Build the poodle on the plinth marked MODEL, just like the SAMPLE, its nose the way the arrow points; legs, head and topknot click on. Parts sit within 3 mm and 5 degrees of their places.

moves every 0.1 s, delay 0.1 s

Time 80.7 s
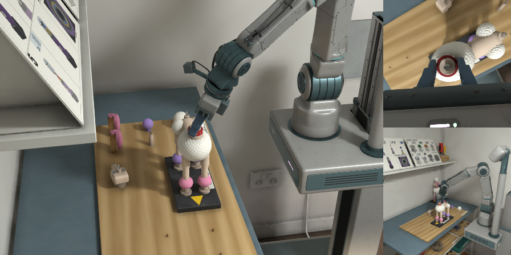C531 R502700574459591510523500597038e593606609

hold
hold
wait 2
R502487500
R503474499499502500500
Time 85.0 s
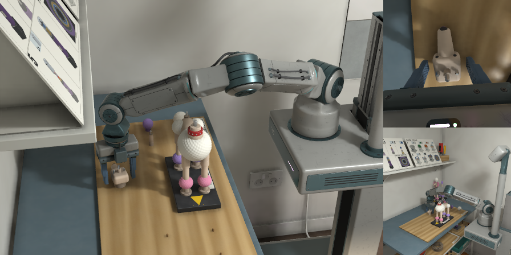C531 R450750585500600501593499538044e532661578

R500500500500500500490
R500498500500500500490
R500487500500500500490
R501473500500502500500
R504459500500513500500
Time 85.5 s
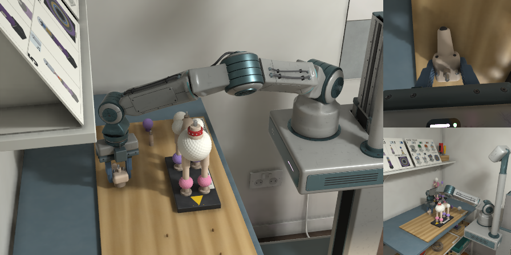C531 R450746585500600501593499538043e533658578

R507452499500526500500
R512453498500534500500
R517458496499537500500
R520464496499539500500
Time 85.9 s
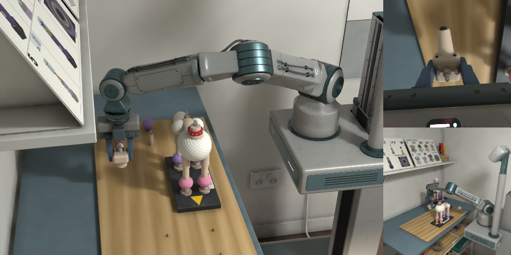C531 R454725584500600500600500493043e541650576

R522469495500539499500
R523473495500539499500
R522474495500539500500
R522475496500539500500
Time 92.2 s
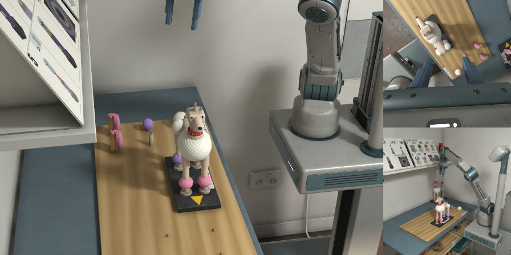C531 R492636591488599496407490535055e577617590

R474533540497516504500
R475533540497516504500
R474533540497516503500
R475532539496516503500
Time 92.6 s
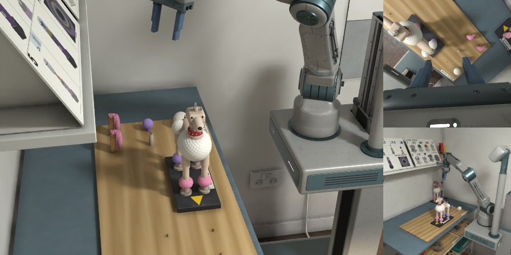C531 R479652610481598495420488559055e571619589

R475532540496516504500
R475532540496515504500
R474532540496515504500
R474532540496515503500
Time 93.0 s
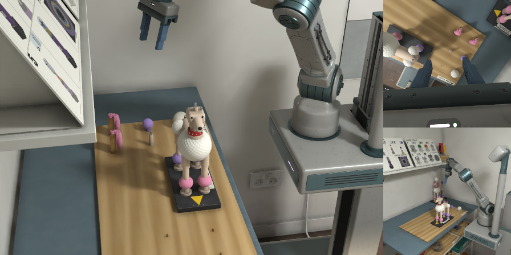C531 R468666627475597494436488576055e560622591

R475533539496514503500
R475534538496514503500
R476537534495514503500e465520506
R477541531495513503500
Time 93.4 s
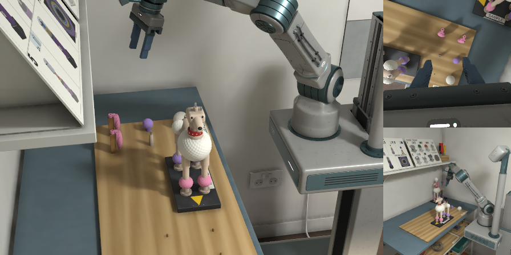C531 R459678641471596493451491587055e546628595

R478546525496512503500
R480549519496511503500
R483552512496510502500
R485553507497510502500
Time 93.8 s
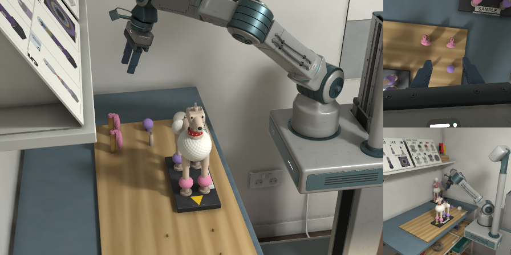C531 R449701652466594492469497595055e534637598

R487552503497509502500
R490549499497507502500
R492540499498505501500
R494529499499503501500
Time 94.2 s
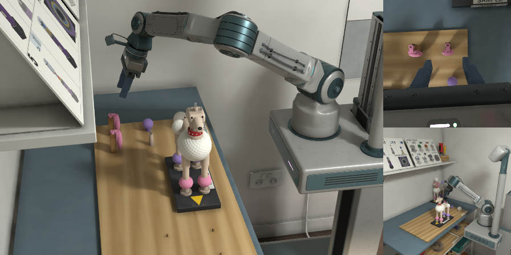C531 R444720652464593492479500598055e527646597

R497516499
hold
hold
hold
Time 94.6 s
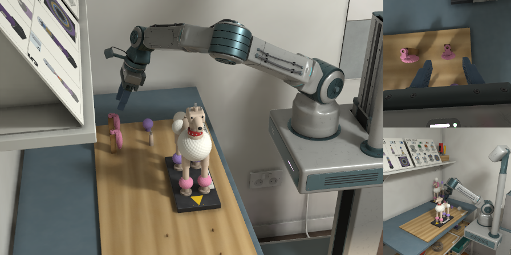C531 R443726652463593492481501598055e525648597

hold
Re503489509
Re507477518
Re509473523
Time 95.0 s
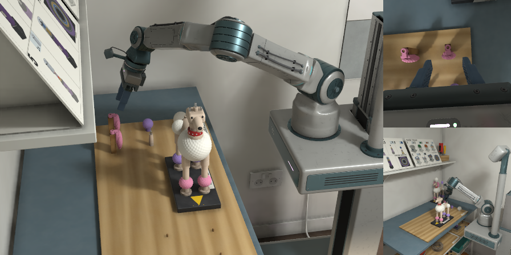C531 R443726652463593492481501598055e527643600

Re509475524
Re508477525
Re507479525
Re505486517
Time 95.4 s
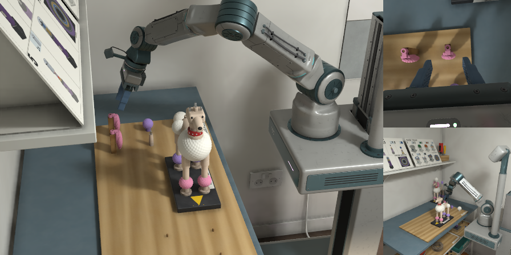C531 R443726652463593492481501598055e530634611

hold
hold
hold
hold
R498511500e494509496
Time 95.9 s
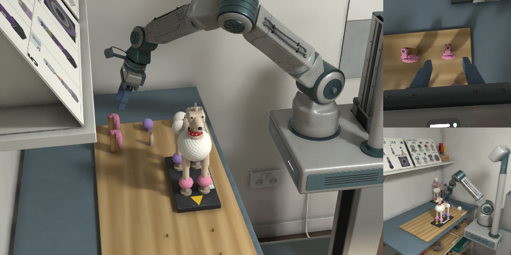C531 R443726652463593492481501598055e531632612

R497518500e489516491
R499505500e494514485
R503485501e502507482
R504485500501500500500e502505485
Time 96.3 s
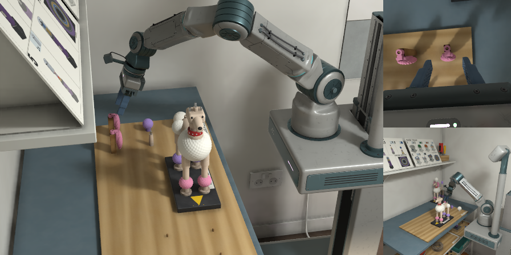C531 R443728652463593492481501598055e529637607

R500498500e498507491
R497511499e494510495
R497516500e491514495
R498512499e493511496
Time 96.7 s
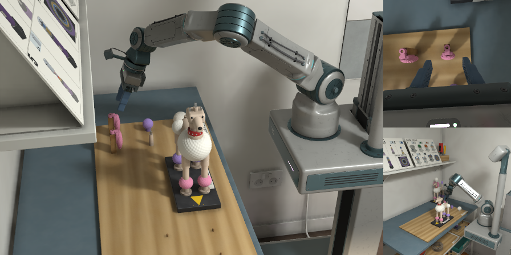C531 R443728652463593493481500598055e527641604

hold
R500500500
hold
R500502500
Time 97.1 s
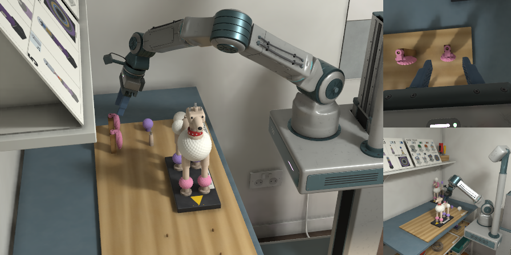C531 R442730652463593493481500598055e526642603

R500510501
R500519502e491514497
R497526501e487523493
R495528499e487523495
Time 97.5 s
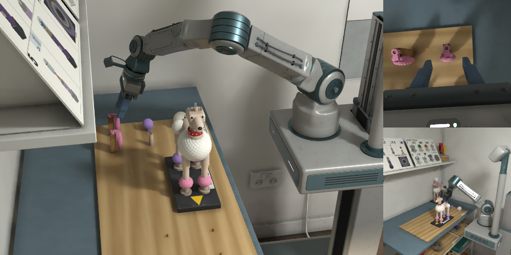C531 R442737652463593493481500598055e523648602

R496524499
R497517500
R498508500
R499503500
